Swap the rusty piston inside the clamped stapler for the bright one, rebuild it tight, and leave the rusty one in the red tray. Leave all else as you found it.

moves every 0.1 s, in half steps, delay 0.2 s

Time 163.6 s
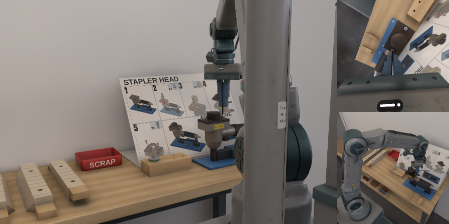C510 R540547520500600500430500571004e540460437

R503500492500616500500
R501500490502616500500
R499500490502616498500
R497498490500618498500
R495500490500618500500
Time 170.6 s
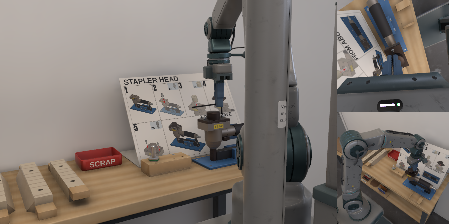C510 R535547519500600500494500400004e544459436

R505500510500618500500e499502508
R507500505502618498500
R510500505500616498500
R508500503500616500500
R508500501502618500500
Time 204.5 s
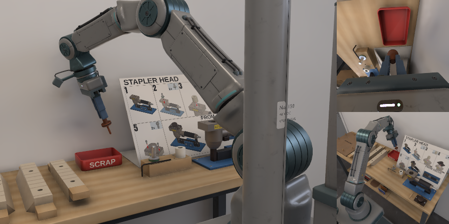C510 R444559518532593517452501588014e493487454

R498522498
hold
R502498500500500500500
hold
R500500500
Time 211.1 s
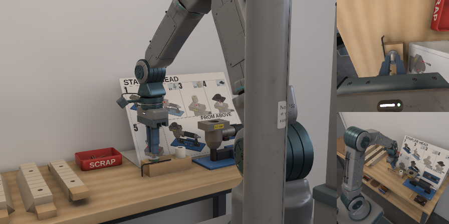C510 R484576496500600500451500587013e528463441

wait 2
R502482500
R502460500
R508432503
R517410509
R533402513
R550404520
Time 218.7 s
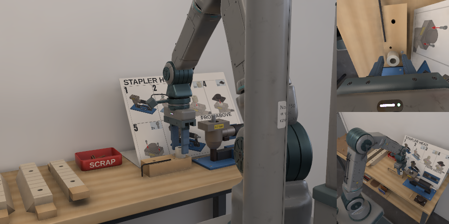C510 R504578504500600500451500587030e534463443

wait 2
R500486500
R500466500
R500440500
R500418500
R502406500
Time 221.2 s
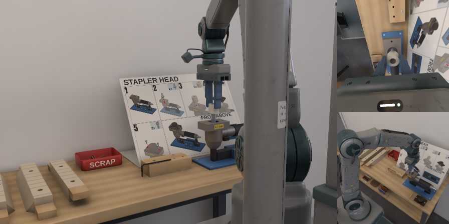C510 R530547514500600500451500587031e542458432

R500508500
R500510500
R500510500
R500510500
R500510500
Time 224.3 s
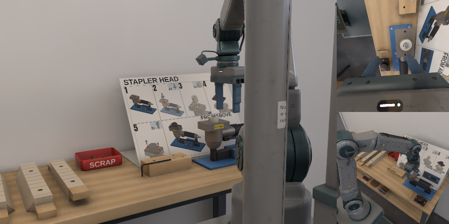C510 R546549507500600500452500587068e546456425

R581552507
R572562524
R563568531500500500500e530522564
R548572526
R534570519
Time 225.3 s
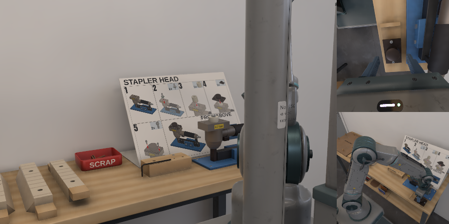C510 R574577511500600500452500588068e555464445

R500500500
hold
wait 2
R500510500500500500494
R500522500
R500536500
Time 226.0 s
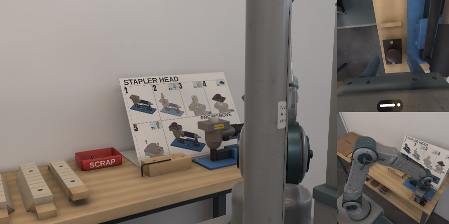C510 R574578511500600500452500588064e555464445

R498542500
R498536500
R500526500
R500512500
hold
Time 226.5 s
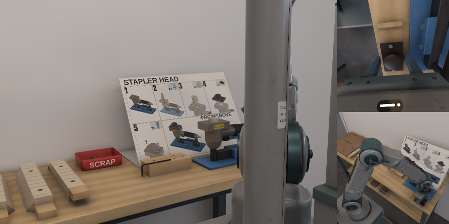C510 R574587511500600500452500588062e556467451

R500500500
R500500500500500500478
hold
hold
hold
hold
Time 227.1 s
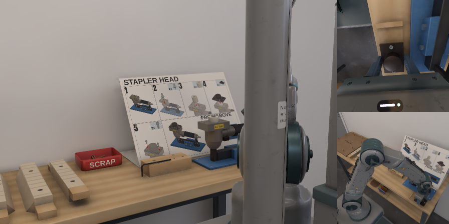C510 R574588511500600500452500588053e556467451

hold
R500482500
R500462500
R498430498500498500500
R492408495
R475400484500492500500
R456404476500488500500
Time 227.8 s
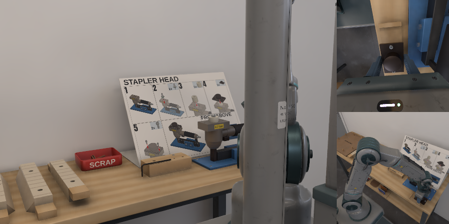C510 R573577511500600500451500587053e554463443

R443412471500484500500
R435420472500484500500
R422432485502486498500
R410448502503488494500
R404470523505494492500
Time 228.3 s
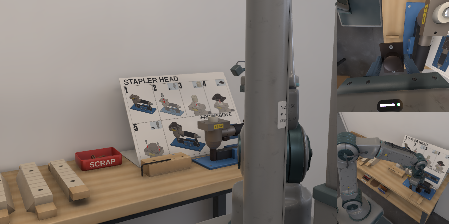C510 R559553505501600501441500581053e547456424

R403488537507498489500
R409500540509498489500
R423508535509498491500
R454518522506500495500
R483526510
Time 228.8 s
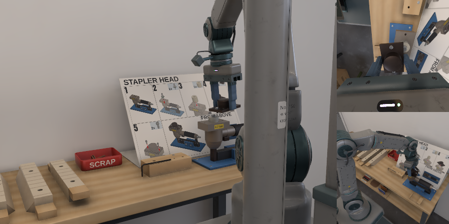C510 R534547512510599507437501578053e542457428

R498520500
hold
hold
R502500500
hold
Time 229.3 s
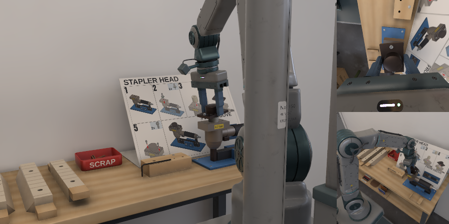C510 R530552514511599509437500578053e541458430

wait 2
R500502500
R500506500
R498506500
R500504500
hold
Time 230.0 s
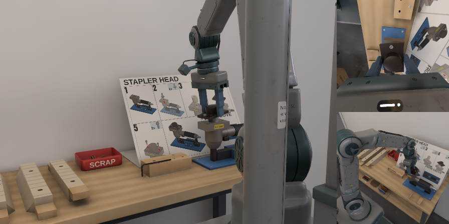C510 R530553514511599508437500578053e541458431

R504500502
R504500504
hold
R502500502500500502500
R500502500496500504500
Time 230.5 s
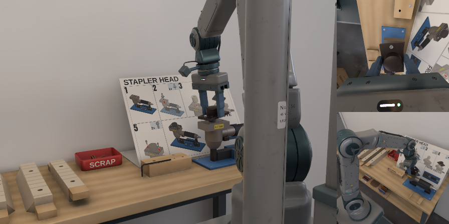C510 R531553515511599508437500578053e541458431

R500504500495500507500
R498504500493500509500
R500506498491500511500
R498508498491500511500
R498508500493500509500
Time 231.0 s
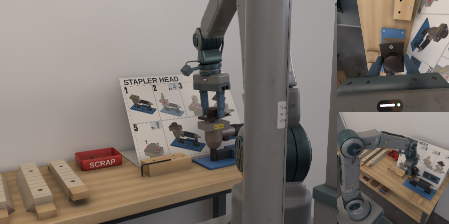C510 R531554515505600504437500578053e542459434

R500508498
R500508498
R500508500
R500506500
hold
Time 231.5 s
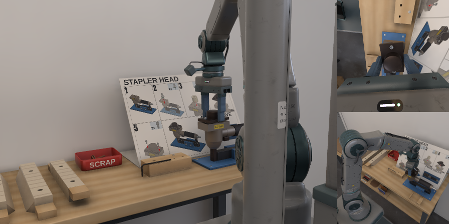C510 R530557514500600500437500578053e543460436

hold
R500500500500500500513
hold
hold
hold
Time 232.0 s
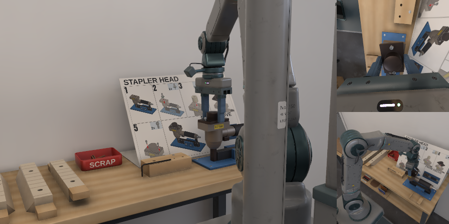C510 R530557514500600500437500578065e543460436

R500494500
R500484500
R511480509500510500500
R528488526500526500500e511504515
R535498531500530500500
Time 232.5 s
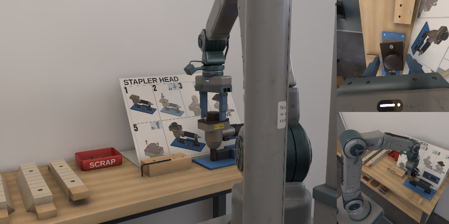C510 R532554516500600500441500581066e543459435

R530504521500518500500
R517504511500506500500
hold
R502502502500500500460
hold
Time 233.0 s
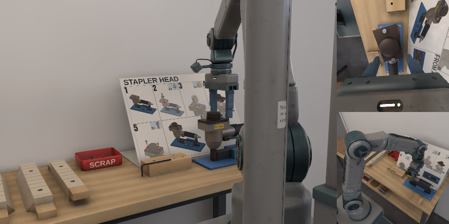C510 R538555520500600500451500587066e545461439

hold
hold
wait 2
R500498502500500500492
hold
hold
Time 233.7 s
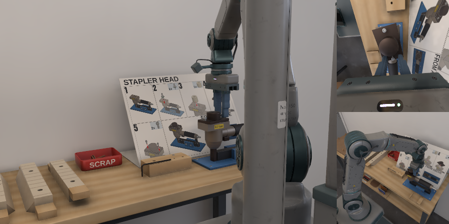C510 R538555520500600500451500587020e545461440

hold
hold
hold
R500500500500500500482
hold
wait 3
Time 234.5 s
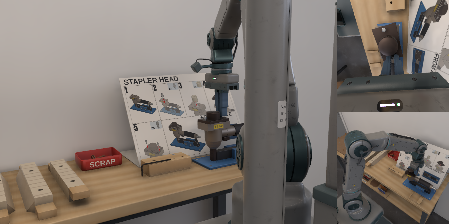C510 R538555520500600500451500587007e545461440

R500498500
R502496498
R504496496
R503498494
R503502494
hold
R502504498
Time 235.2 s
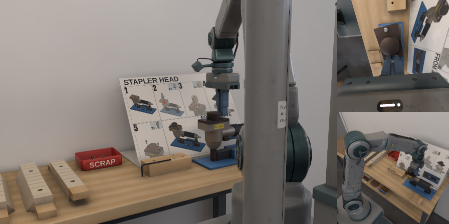C510 R538554519500600500451500587007e545460438

hold
R500504500
hold
R500504500
hold
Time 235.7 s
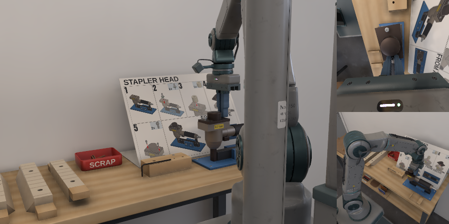C510 R538555519500600500451500587007e545460439

hold
R500502500500500500540
R500502500500500500540
R500502502500500500540
R500500500500500500513
hold
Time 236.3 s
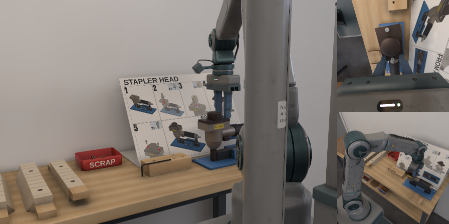C510 R538555519500600500451500587047e545461439

hold
R494496497
R485490491
R466490477
R440494459
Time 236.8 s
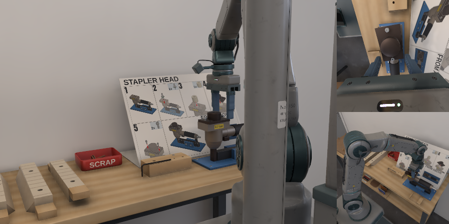C510 R538555518500600500451500587060e545460438

R436500454
R453504466
R472506482
R487504493500500500500
hold
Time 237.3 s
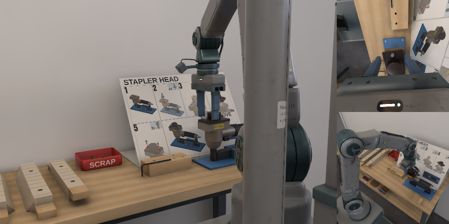C510 R524554509500600500451500587060e542458431

hold
R500500500500500500466
R500500500
hold
hold
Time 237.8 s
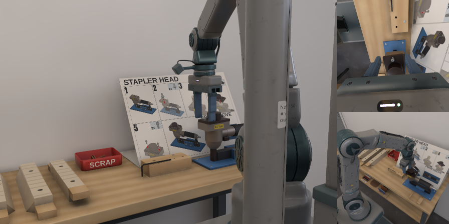C510 R523555509500600500451500587043e541458431

hold
hold
R500500500500500500492
hold
R502500500
hold
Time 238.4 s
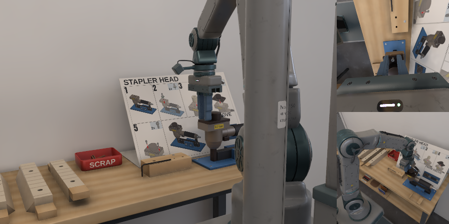C510 R523555509500600500451500587018e541458431

hold
hold
R500500500500500500482
hold
hold
hold
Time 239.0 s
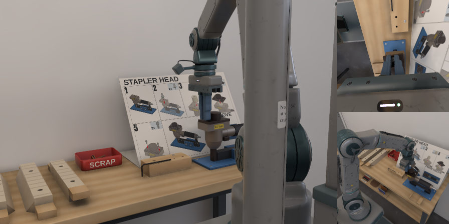C510 R524555509500600500451500587007e542458431

R500498500
R498496500
R498496502
R496498504
R497500506
R495500507
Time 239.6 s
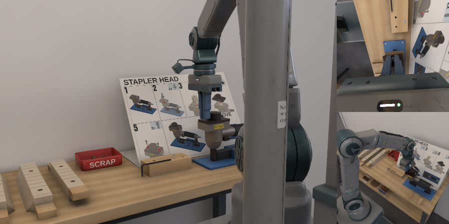C510 R523554509500600500451500587007e541458431

hold
hold
R502502500
R502504500
R500504500
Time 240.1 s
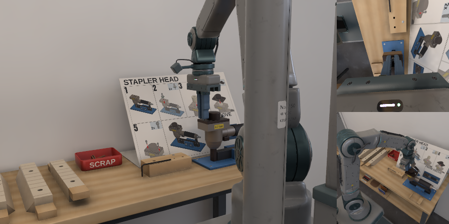C510 R523554510500600500451500587007e541458432

R500504500
hold
R500502500
hold
hold
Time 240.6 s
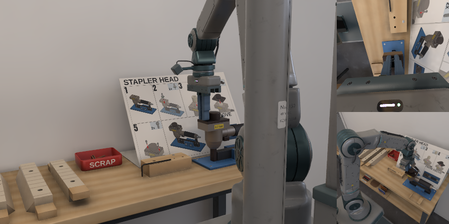C510 R523555510500600500451500587007e541458433

R500502500500500500511
hold
R500500500
hold
R500498500
R498488500
R492480495500500500496
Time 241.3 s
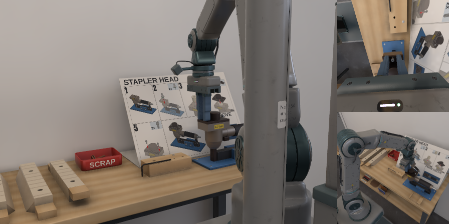C510 R523555510500600500451500587018e541458433

R468488481
R443502469
R426512458
R420518453
R417520451
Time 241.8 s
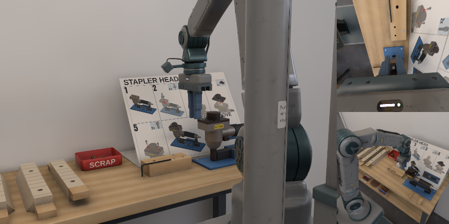C510 R512554504500600500451500587014e539458429

R418522453
R418522453
R420526455
R430538460
R443552467
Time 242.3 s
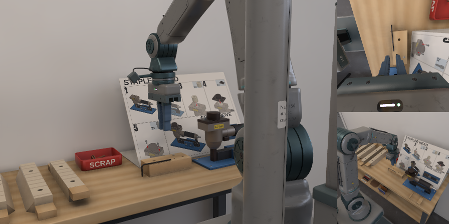C510 R489560491500600500451500587014e534458429

R460564477
R475568486502500500500
R487554491e487514531
R494534497e494510523
R498518500
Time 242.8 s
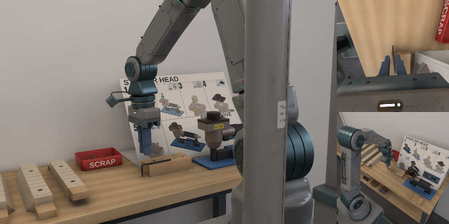C510 R479577485501600500452500588014e527462437

hold
hold
R500500500
hold
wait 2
R500510500
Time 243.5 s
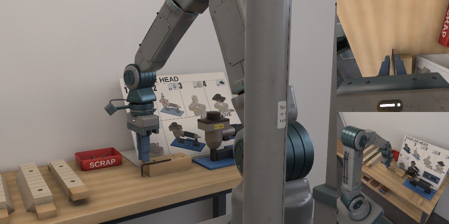C510 R478578485500600500452500588014e526462438

R500520500
R500526502
R500524502
R500514500
hold
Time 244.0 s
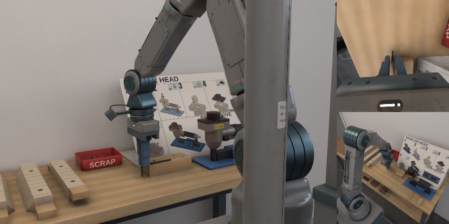C510 R478583485500600500452500588014e525464441

hold
R500500500500500500486
hold
hold
hold
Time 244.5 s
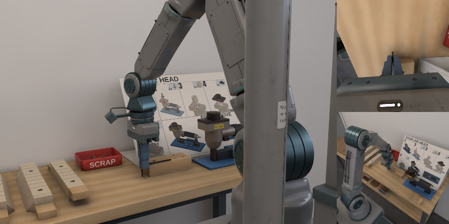C510 R478584485500600500452500588003e525464442

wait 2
R500482500
R500462500
R502434500500498500500
R504412504500490500500
R517412513498460500500
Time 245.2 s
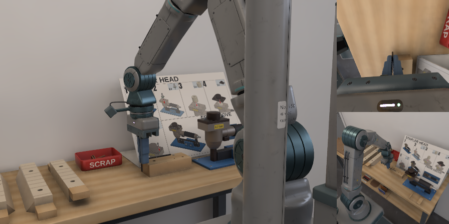C510 R478576485500600500451500587004e527462437

R530428523498426500500
R539450531498402500500
R541464531498392500500
R543472530498388500500
R543472528498388500500
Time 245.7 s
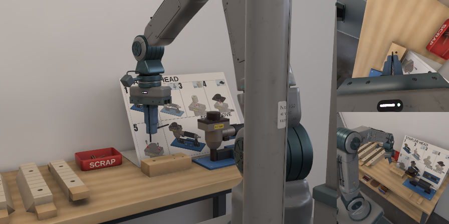C510 R486558491500600500407500536004e535458430

R542472526500388500500
R542472526500388500500
R544472524498386500500
R544472524498386500500
R546470522500388500500
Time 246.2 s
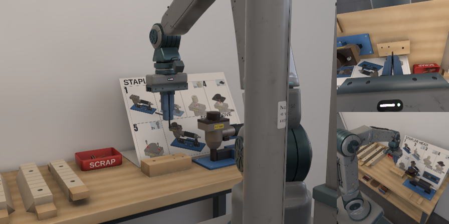C510 R499550499500600499430500428004e539457429

R548472522500388500500e520498494
R550474522500388500500e520498498
R552480523498388500500
R554490523498392500500
R554502523500400500500
